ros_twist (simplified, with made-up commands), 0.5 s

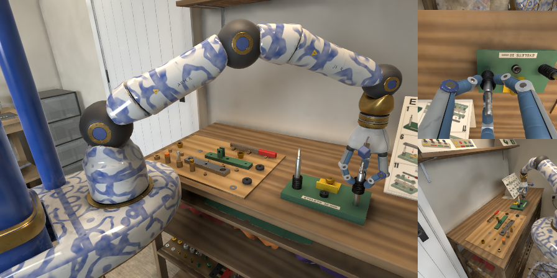R 543 -379 104, 1 1 -100, 30 95 1, 23, tips 0 -19 147, 18 10 147, -16 10 146. Base. Camera -104 -559 464, 59 72 -38, 76 -65 -6

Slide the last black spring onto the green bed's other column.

twist: {linear: {x: 0.000, y: 0.001, z: -0.070}, angular: {x: 0.00, y: 0.00, z: 0.00}}
gripper: {position: 0.008}
thumb: {thumb_x: 0.000, thumb_y: 0.000, thumb_z: 0.000}
index: {index_x: 0.000, index_y: 0.000, index_z: 0.000}
middle: {middle_x: 0.000, middle_y: 0.000, middle_z: 0.000}
cmd_vel: {linear: {x: 0.000, y: 0.000}, angular: {z: 0.000}}
